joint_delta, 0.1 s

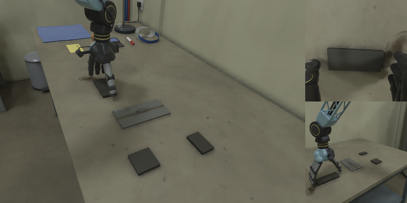R joints -13 59 14 80 -15 43 -59, 792 300 873, 0 2 -100, -1 100 2, 152, tips 0 -92 176, 30 90 178, 0 90 178, -30 90 178. Torso joints 593. Camera 559 -428 1315, 46 67 -58, 86 -51 9

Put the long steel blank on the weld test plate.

R497515496498496485503500
